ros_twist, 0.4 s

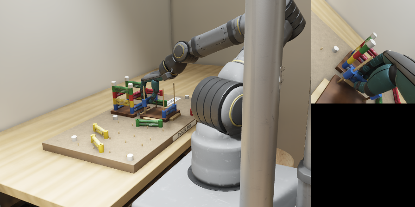R 428 -281 882, 20 1 -98, 98 -7 19, 7, tips 11 30 104, 18 49 106, 4 51 106. Base. Camera -195 656 1230, 51 -80 -31, -85 -52 -5

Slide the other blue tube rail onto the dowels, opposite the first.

twist: {linear: {x: 0.002, y: 0.001, z: -0.043}, angular: {x: 0.00, y: 0.00, z: 0.00}}
gripper: {position: 0.000}
thumb: {thumb_x: 0.000, thumb_y: 0.000, thumb_z: 0.000}
index: {index_x: 0.000, index_y: 0.000, index_z: 0.000}
middle: {middle_x: 0.000, middle_y: 0.000, middle_z: 0.000}
cmd_vel: {linear: {x: 0.000, y: 0.000}, angular: {z: 0.000}}
